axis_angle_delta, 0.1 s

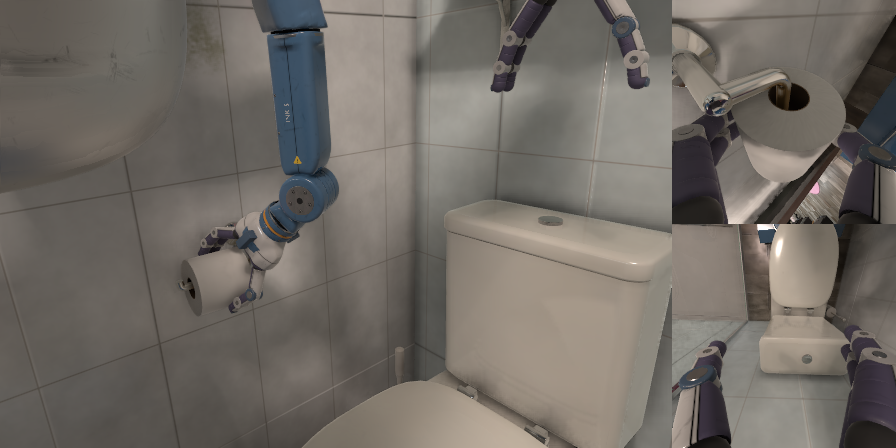R 613 -120 966, 0 0 -100, 1 100 0, 126, tips 0 -75 146, 12 74 147, -12 74 147. L 381 316 666, -30 69 -66, -5 -70 -71, 90, tips 0 55 146, 12 -52 147, -12 -52 146. Camera 48 -339 974, 64 70 -30, 73 -68 -5

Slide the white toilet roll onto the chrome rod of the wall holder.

right position: 0.0 0.0 0.0; rotation: 0.46 -0.37 0.81 0.1
left position: 0.1 0.0 -0.5; rotation: 0.15 -0.82 -0.55 0.1; gripper: 7.5; thumb: 0.0 -0.8 0.0; index: 0.0 0.8 0.0; middle: 0.0 0.5 0.0
